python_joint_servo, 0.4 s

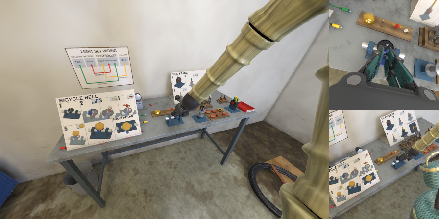R joints 156 14 7 127 41 12 125, 723 -220 108, 63 7 -77, 11 -99 0, 13. Torso joints 513. Camera 138 -17 542, 82 -16 -55, -19 -98 0
arm.servo_j([2.729, 0.248, 0.113, 2.219, 0.720, 0.218, 2.178])
arm.gripper.move(0.013)
torso.move(0.513)

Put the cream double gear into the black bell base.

arm.servo_j([2.750, 0.246, 0.107, 2.216, 0.719, 0.194, 2.164])
arm.gripper.move(0.030)
